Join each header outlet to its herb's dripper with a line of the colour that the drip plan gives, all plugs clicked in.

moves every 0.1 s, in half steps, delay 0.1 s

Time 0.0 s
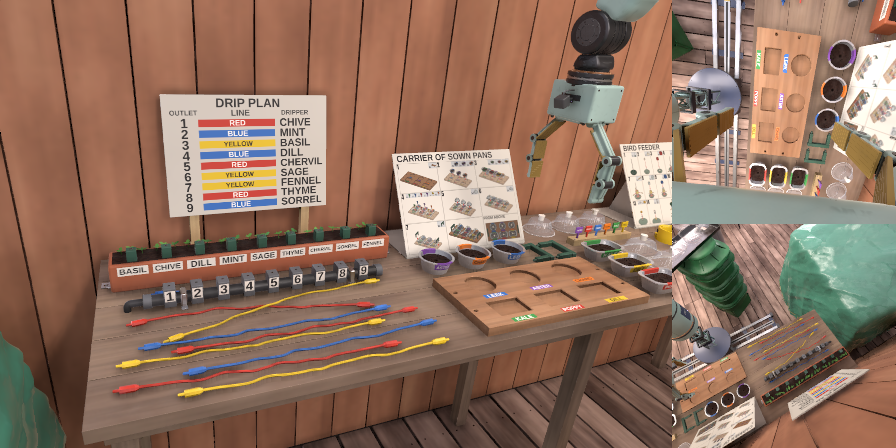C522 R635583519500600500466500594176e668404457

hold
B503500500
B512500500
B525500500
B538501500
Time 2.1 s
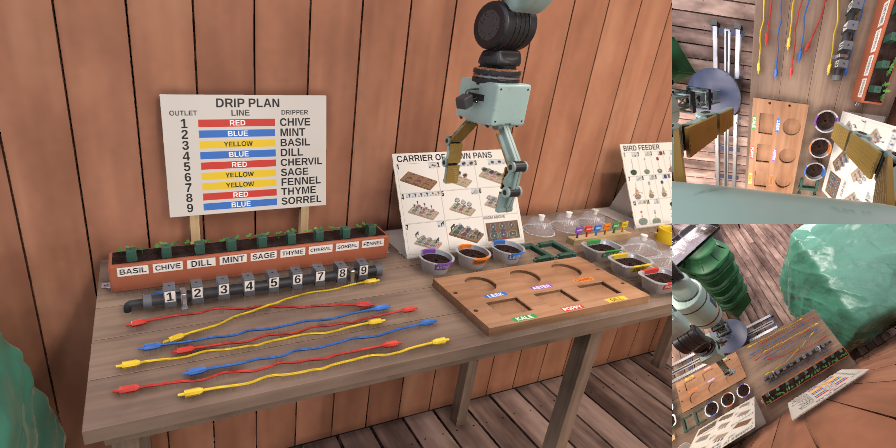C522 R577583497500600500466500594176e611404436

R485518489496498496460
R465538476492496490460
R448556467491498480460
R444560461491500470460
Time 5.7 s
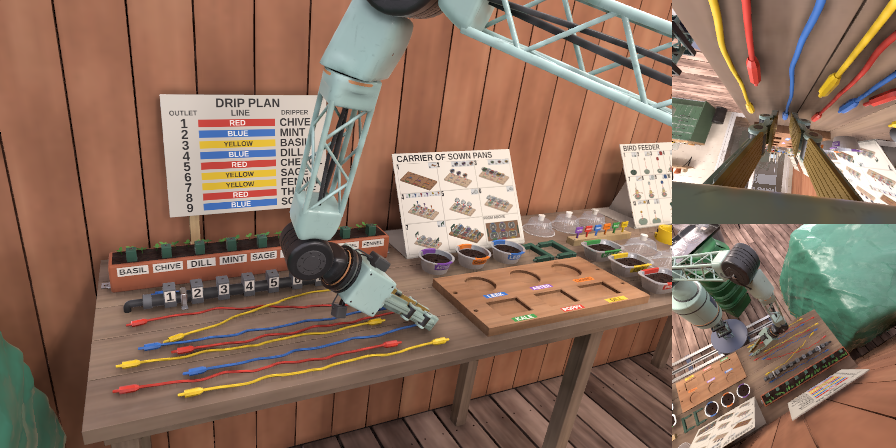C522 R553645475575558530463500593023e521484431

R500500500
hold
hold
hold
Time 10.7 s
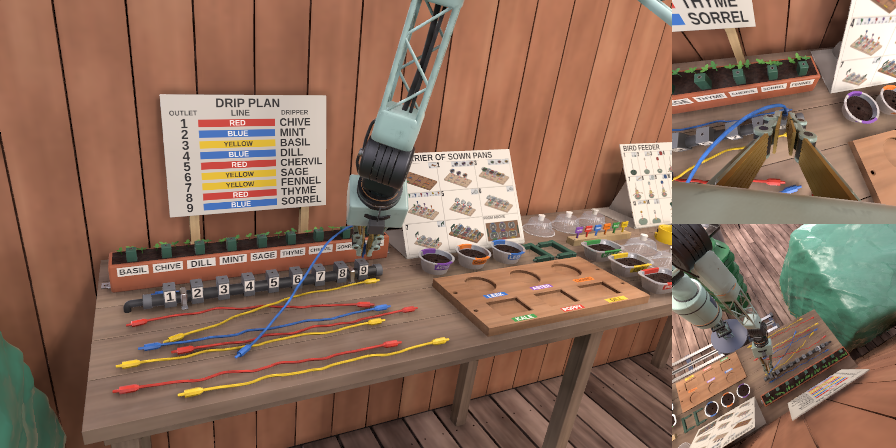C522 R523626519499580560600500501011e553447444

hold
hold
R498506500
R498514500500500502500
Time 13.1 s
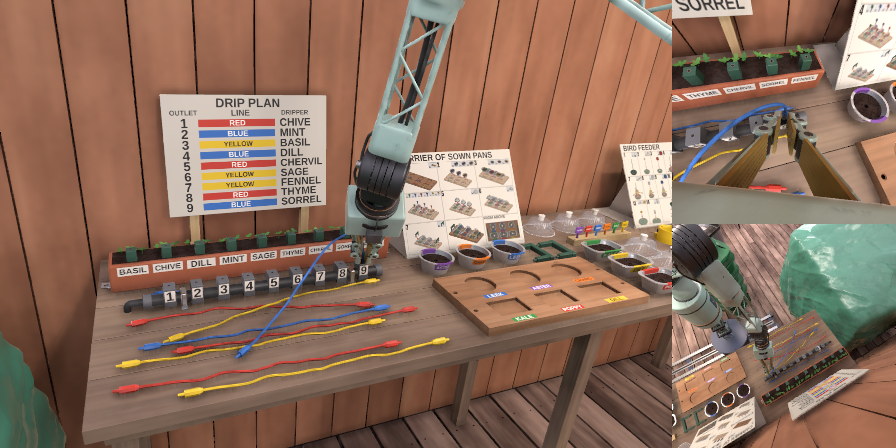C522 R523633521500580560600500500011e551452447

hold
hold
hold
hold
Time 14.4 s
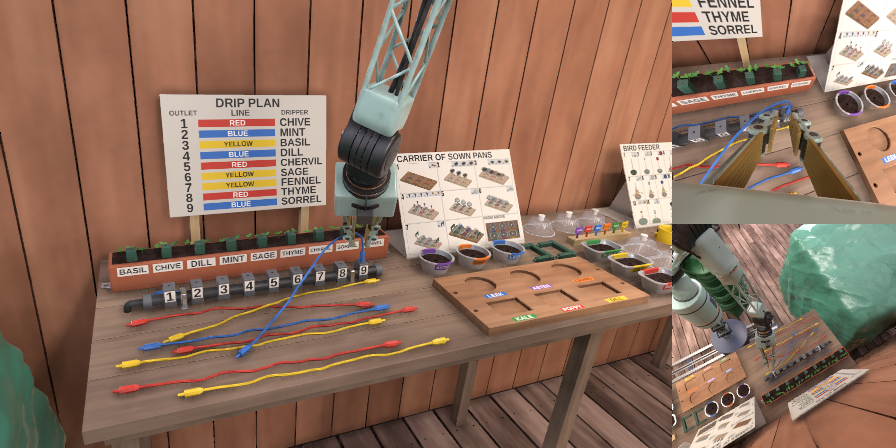C522 R518615509507578562600495495023e549440431

R466472462491520488500
R462480462487520489500
R460488460482522493500
R458496458476522495500
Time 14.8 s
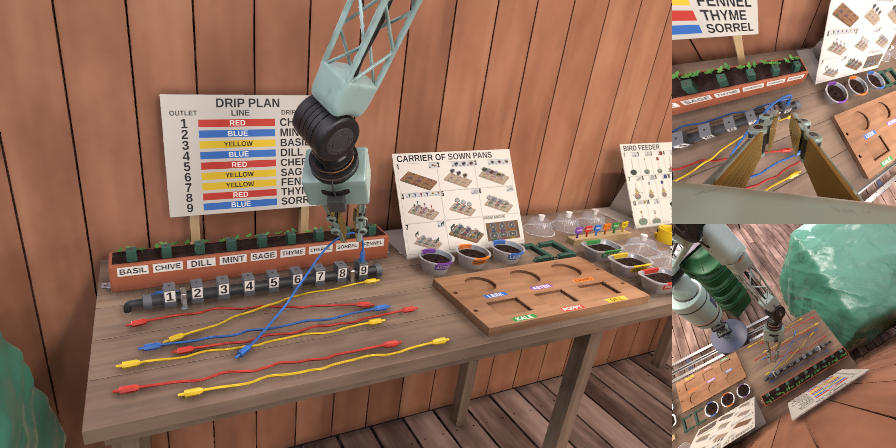C522 R511609502522580556597486482023e544439423

R456506458470522499500
R458512460466520502500
R462516464464518506500
R466518468464516508500
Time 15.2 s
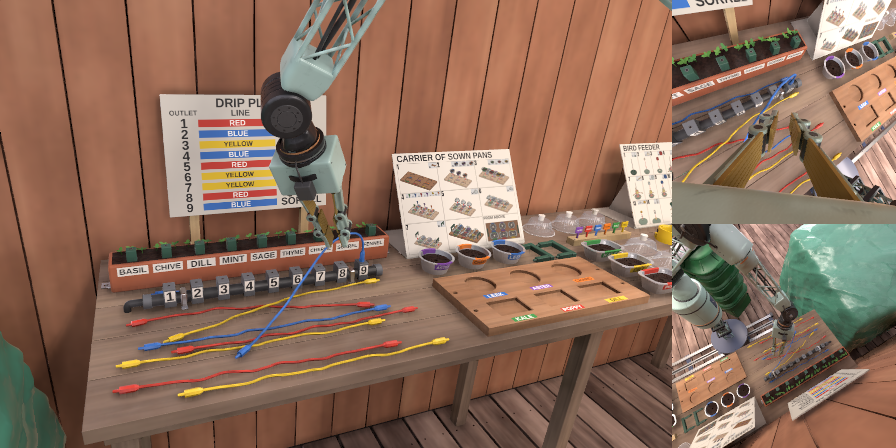C522 R503609493531588536593479471023e541443423

R467518470463516510500
R469520472461514514500
R471520475461512516500
R473520477461512518500
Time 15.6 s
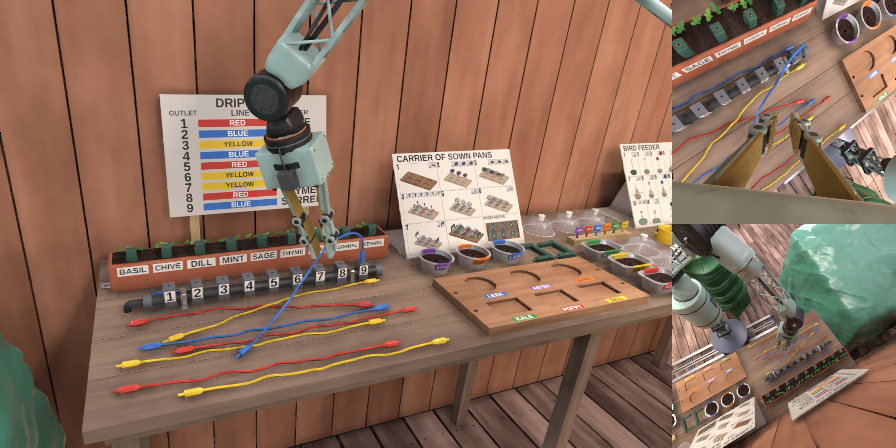C522 R496612486529595511591476466023e542448431

R473518477463512518500
R473520479463512520500
R473518477463510522500
R477518479465510522500
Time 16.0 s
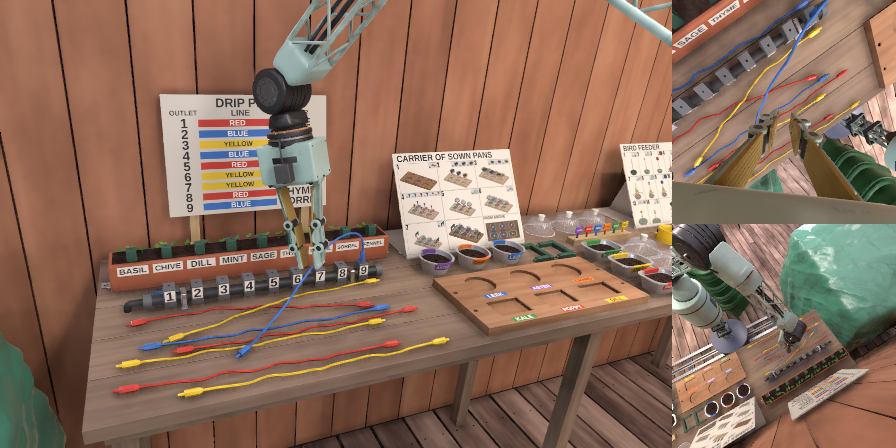C522 R490616480518597485591478465023e544454440

R477520479465510524500
R477518481465512524500
R477518481467512526500
R479520481467512526500
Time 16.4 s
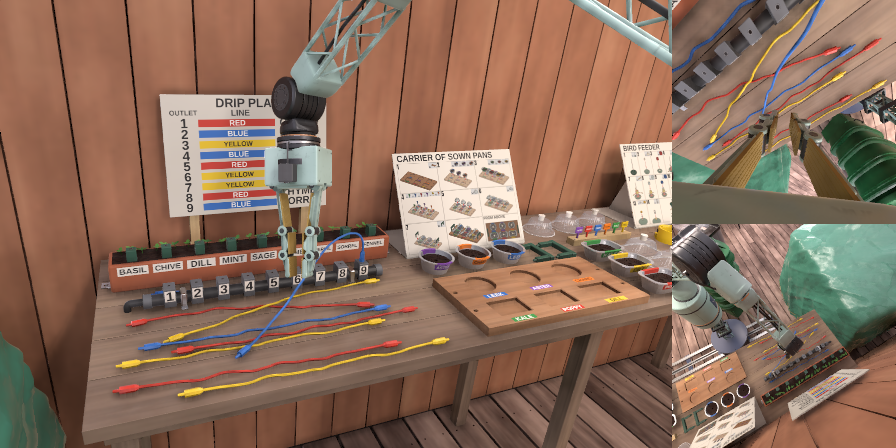C522 R485619476503593462591482464023e547460450

R479520481469514527500
R479522483469514528500
R479522483469514528500
R481524483471516529500
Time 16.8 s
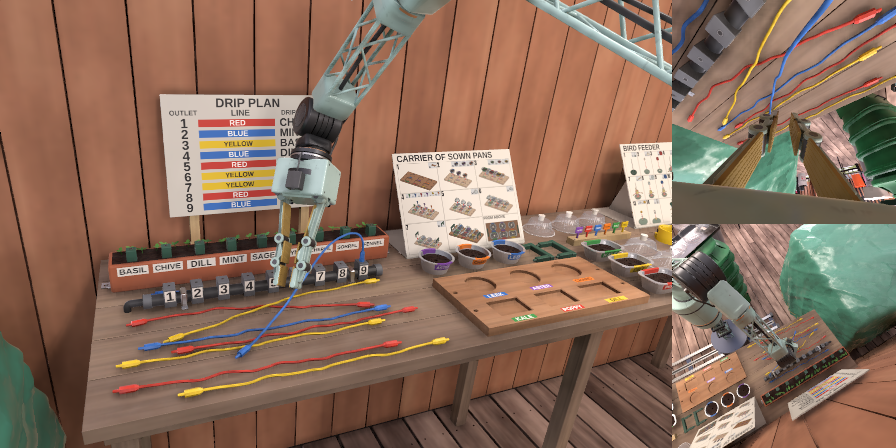C522 R480623471485582444591490460023e551469460

R479528483473516529500
R477534477473516529500
R475544479479514523500
R479548481485510513500
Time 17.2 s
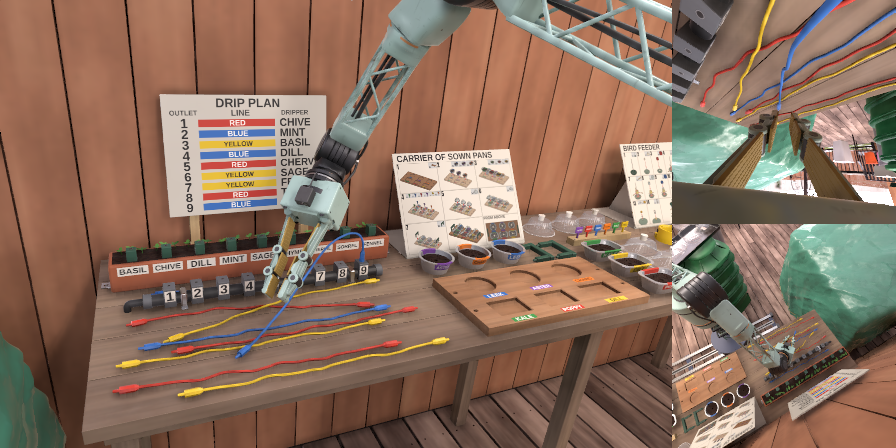C522 R475628467465566433588498452023e553480469

R485534485
R492520494498502504500
hold
hold
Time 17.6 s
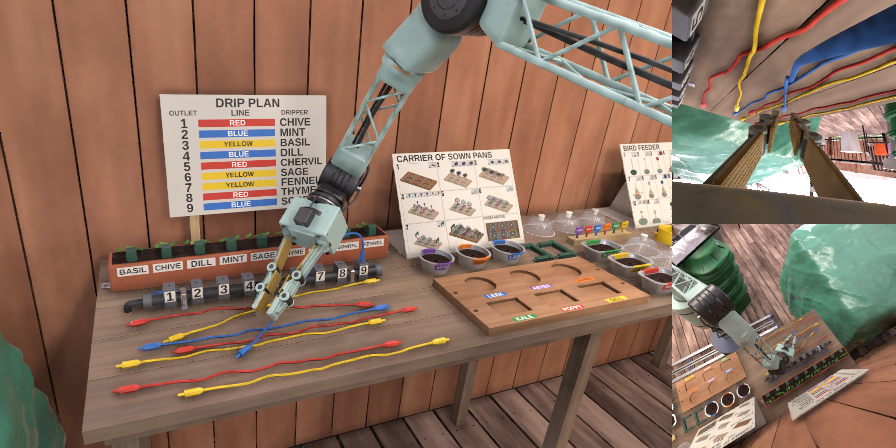C522 R471635464459559430586499449023e551489472

hold
hold
R489504481
R476510463
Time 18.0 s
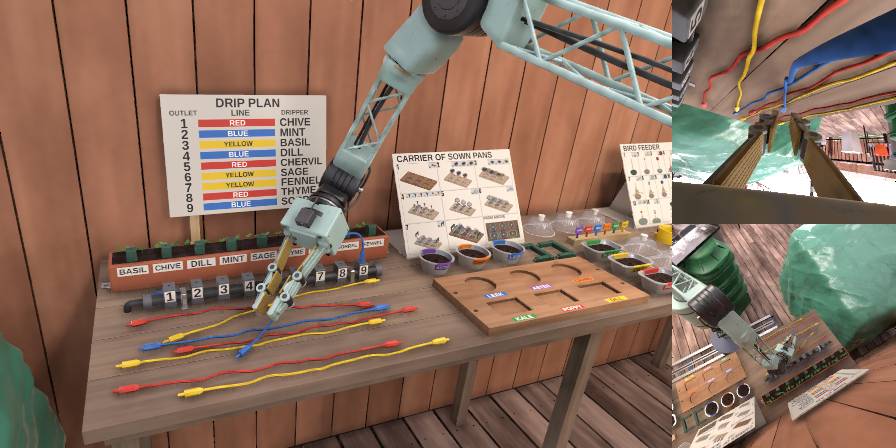C522 R472635464458559430586500449023e552489472

R466516448500498500500
R466520448
R474528457
R481534469
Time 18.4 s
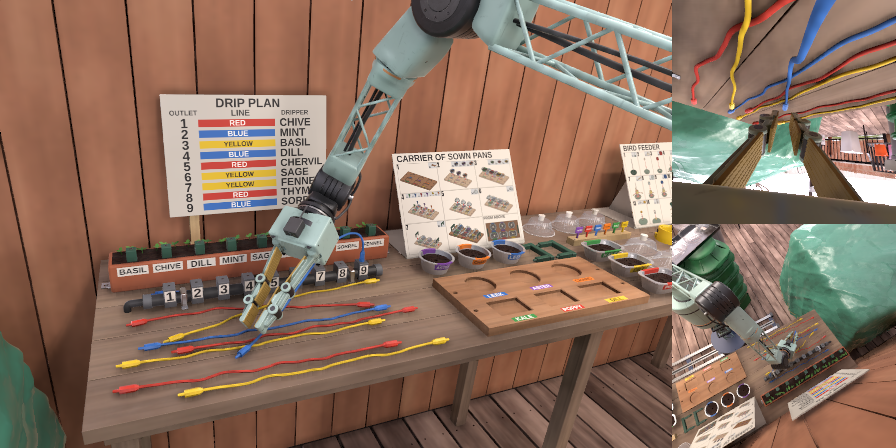C522 R466638455459558430587500450023e546490467

R491534484
R496528492
R500514498
hold
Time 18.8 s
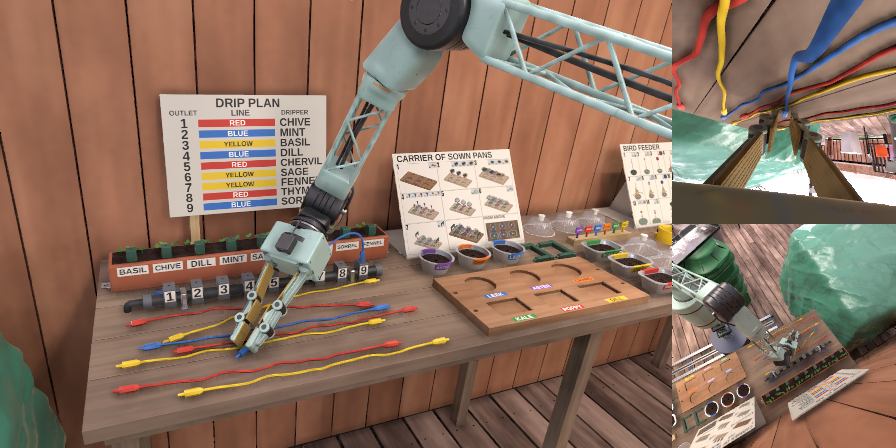C522 R463645450459558430587500450023e542495466

R500506500500500498476
R500504500500500498500
hold
hold
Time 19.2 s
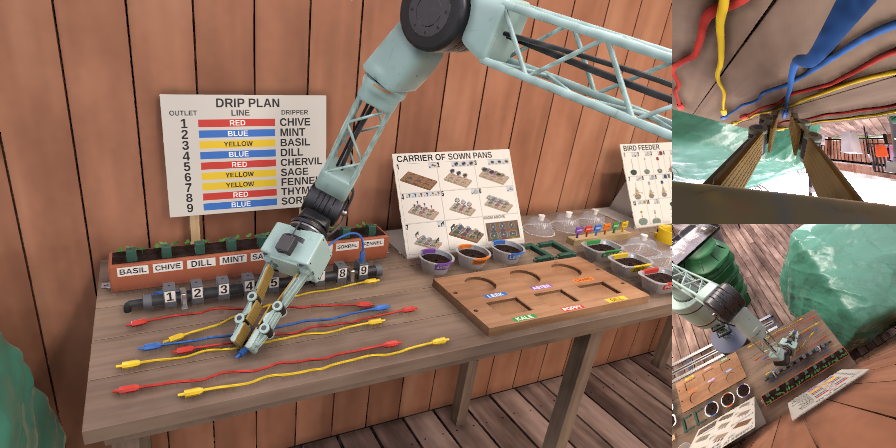C522 R463645450459558429587500450023e542496466

hold
R502504500
hold
hold
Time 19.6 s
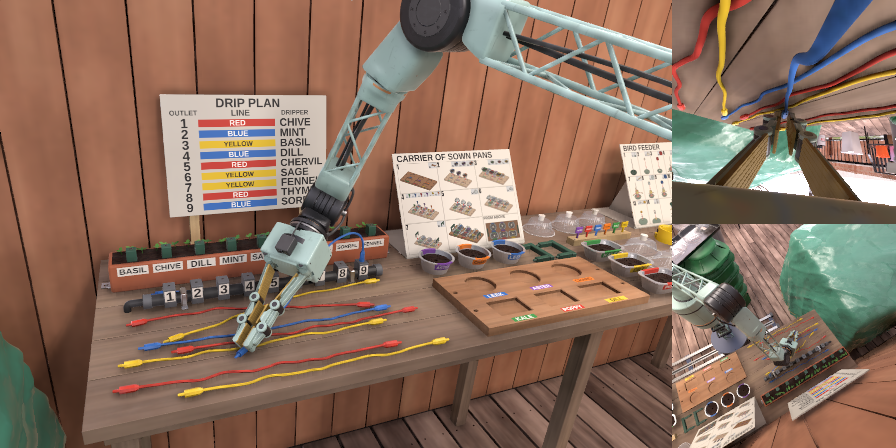C522 R463645450459558430587501450011e542495466

R506480506
R513456517502500498500
R524438533510496492500
R530442542519490487500
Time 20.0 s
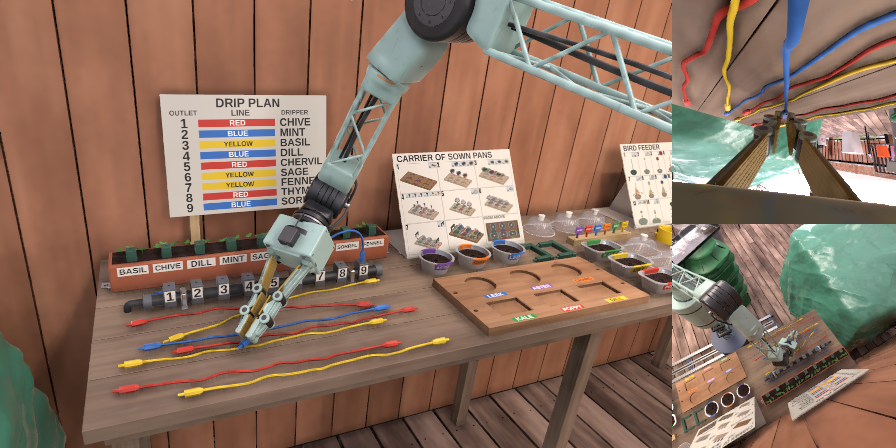C522 R465639453459559431586501449011e544492466

R530454540523484481500
R528468535527482477500
R526478533529482475500
R526480535531482475500
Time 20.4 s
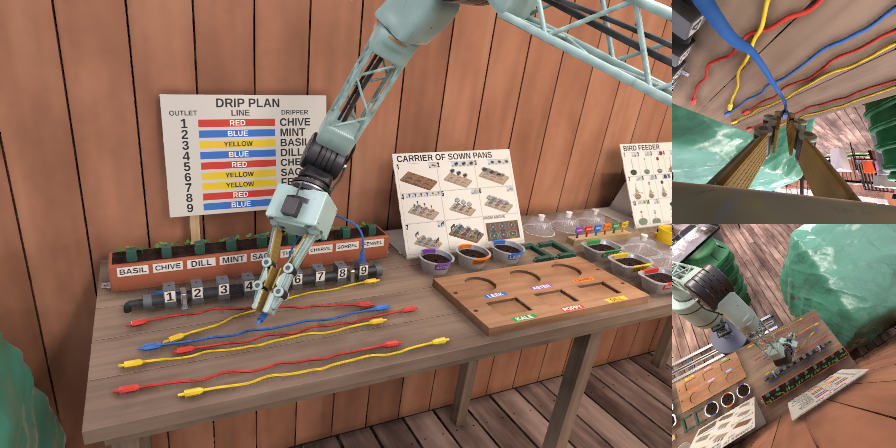C522 R471630461473574438590498457011e547477462

R526482535533484476500
R528484535535486476500
R528484535535486478500
R528484537535486478500
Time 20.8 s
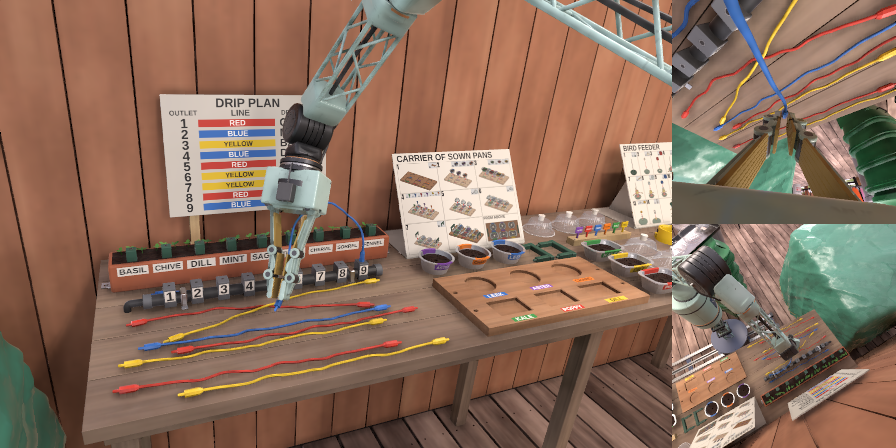C522 R477627468490588454594493466011e546467454

R528484539535486478500
R530484538537486478500
R532484540537486480500
R530482540539486482500
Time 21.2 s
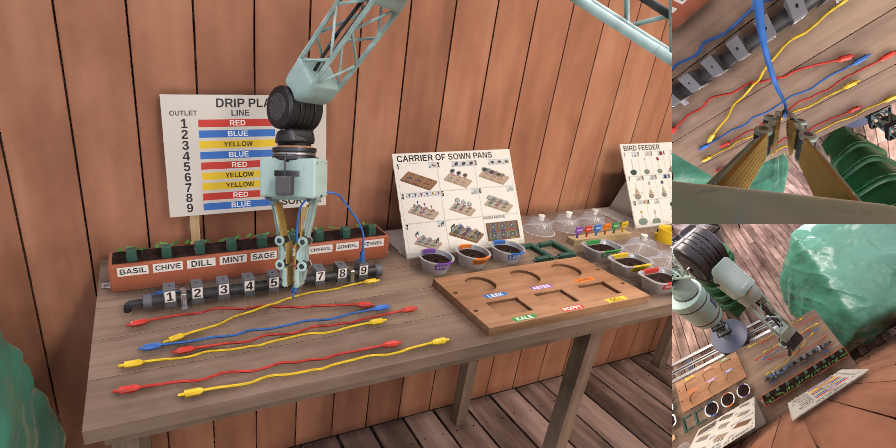C522 R483623476505597475595488472011e544459446

R530482544539486484500
R532480542539486484500
R534480544539484484500
R536478548539484486500
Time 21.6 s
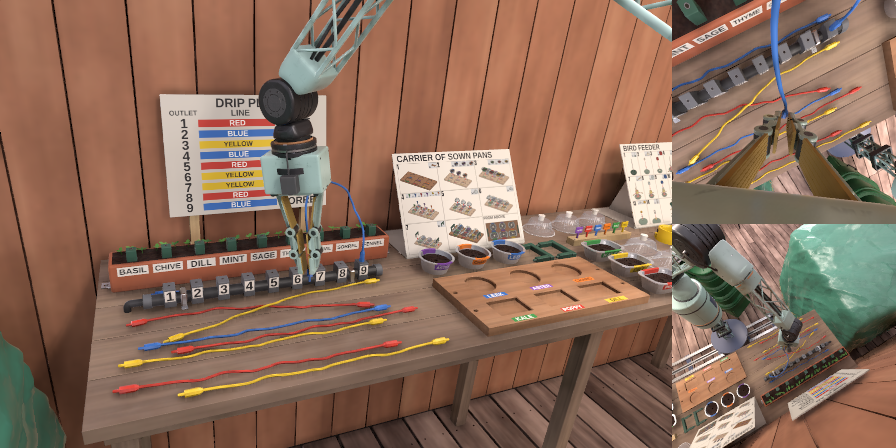C522 R490620485515599500596485477011e544452437

R538478550539482488500
R540476552539480490500
R541474556536480494500
R543472558534478496500
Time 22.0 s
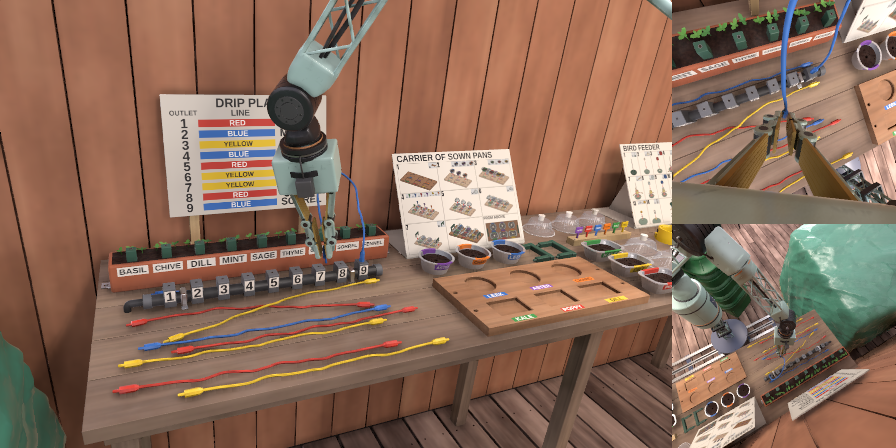C522 R499615496519594527598484486011e545445431

R545472560530478499500
R545474558528480501500
R543478560524480505500
R539484562518482507500
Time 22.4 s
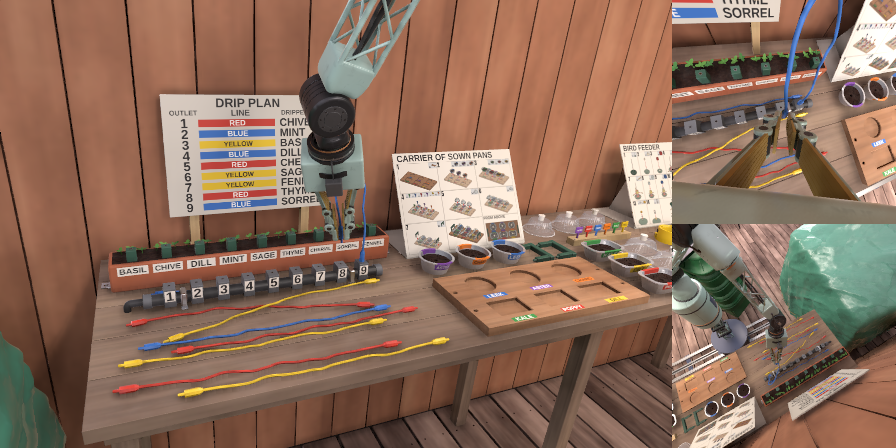C522 R508609508512587547599487498011e550438430

R537490564514482509500
R533500568509482510500
R523514569505482512500
R517526571503484512500
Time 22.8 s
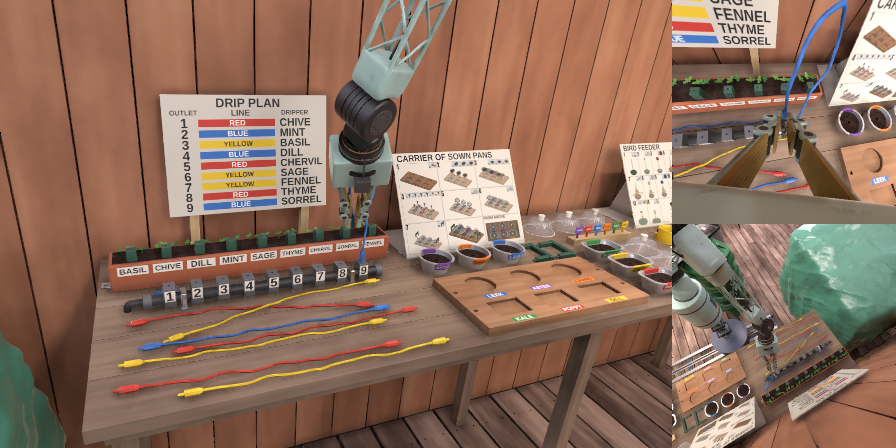C522 R515608522500584555599493510011e558435436

R506530576504488510500
R496524580504492510500
R486518573504496508500
R483508559
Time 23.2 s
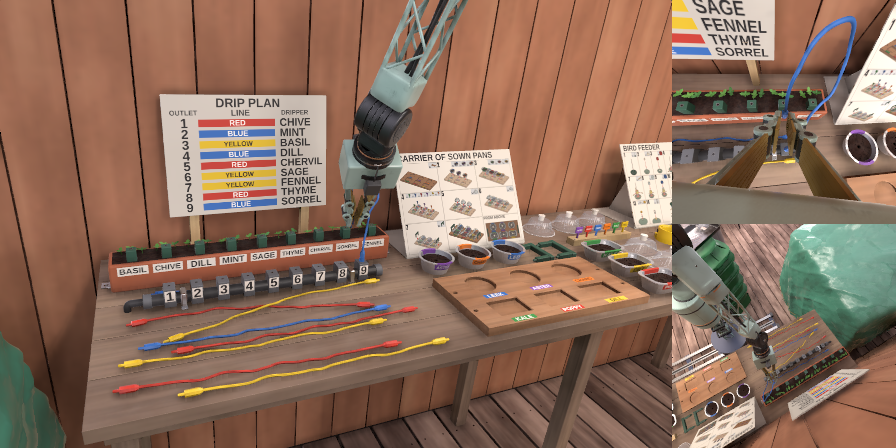C522 R516614538491583555598499517011e564440448

R488500535
hold
hold
R498498500
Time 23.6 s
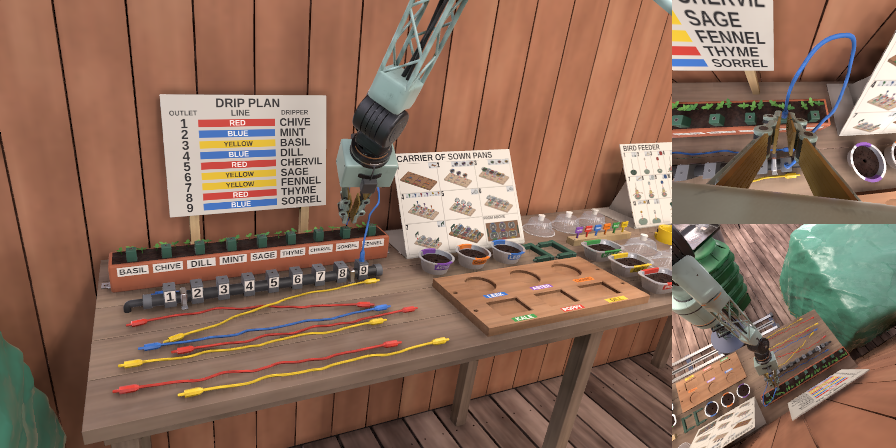C522 R514615544490582556598500518011e564444452

hold
hold
hold
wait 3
R500506500502500500500
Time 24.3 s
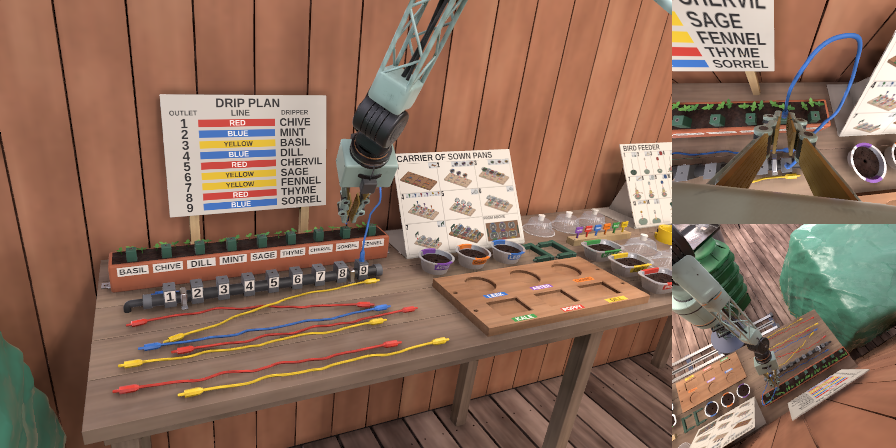C522 R514615544490582556598500518011e564444452

R498512500
R498514504504500500500
R498512506
R500508508
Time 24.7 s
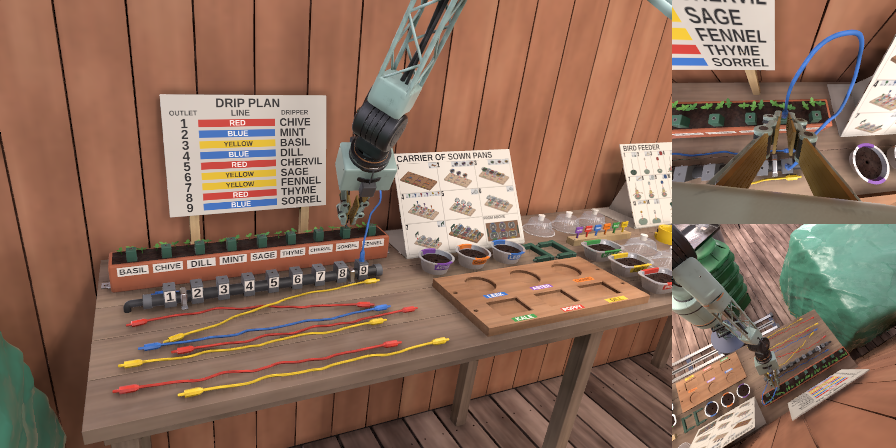C522 R514617544490581557598500518011e563445453

R500508508
R500506506
R500504504
R498508500
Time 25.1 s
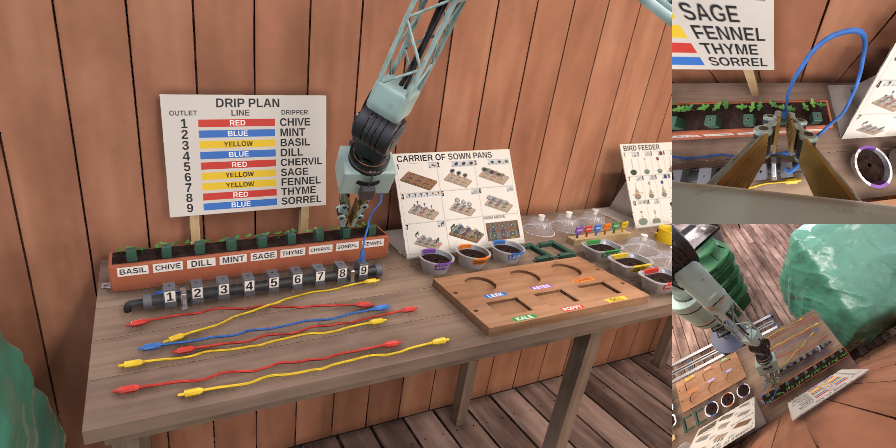C522 R514618546490581558598500518011e562447454

R498514500
R498524500
R500530500
R500528498
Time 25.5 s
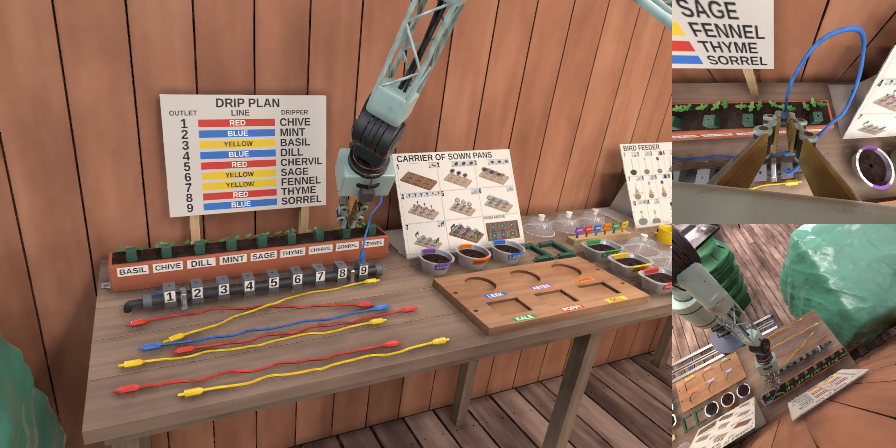C522 R514620546490580559598500518011e561449455

R500522500
R500506498
R500498498
R500496498
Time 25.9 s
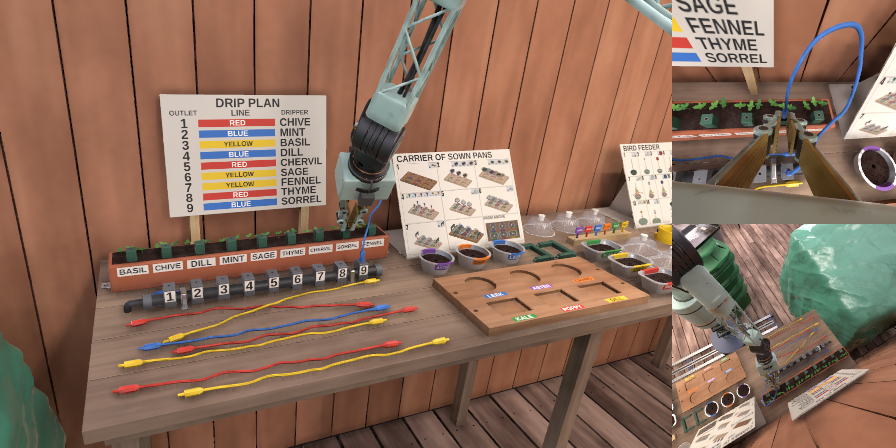C522 R514621546490580559598499517011e561450455

hold
hold
R498498498498500500512
R498498498
